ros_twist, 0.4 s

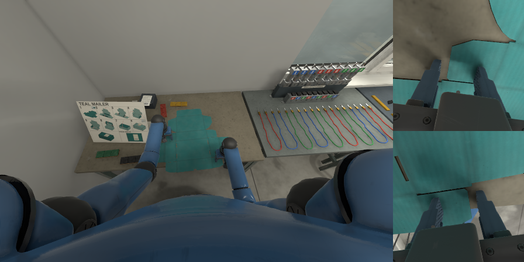R 388 -185 14, -1 6 -100, 4 -100 -6, 51. L 571 174 14, 1 -7 -100, 4 -100 7, 50. Base. Camera 97 -4 858, 53 -4 -85, -7 -100 0

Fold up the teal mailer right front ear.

right_twist: {linear: {x: 0.012, y: -0.006, z: 0.004}, angular: {x: 0.00, y: 0.01, z: -0.04}}
right_gripper: {position: 0.050}
left_twist: {linear: {x: 0.009, y: -0.043, z: 0.003}, angular: {x: 0.01, y: -0.01, z: -0.05}}
left_gripper: {position: 0.050}
cmd_vel: {linear: {x: 0.000, y: 0.000}, angular: {z: 0.003}}
